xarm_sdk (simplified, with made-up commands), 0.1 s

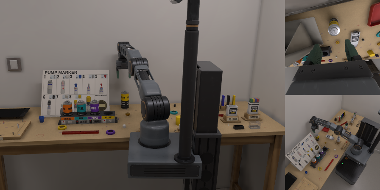R 238 -585 224, 0 1 -100, -99 -12 0, 66. Base. Camera 130 1247 647, -1 -96 -29, -100 1 1
arm.set_servo_cartesian([238.4, -585.0, 224.2, -179.9, 0.6, -83.2])
arm.set_gripper_position(599)
base.move(0.0, 0.0, 0.0)

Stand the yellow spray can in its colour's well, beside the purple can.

arm.set_servo_cartesian([234.9, -590.3, 188.1, -180.0, 0.3, -83.2])
base.move(0.1, 0.0, 0.0)
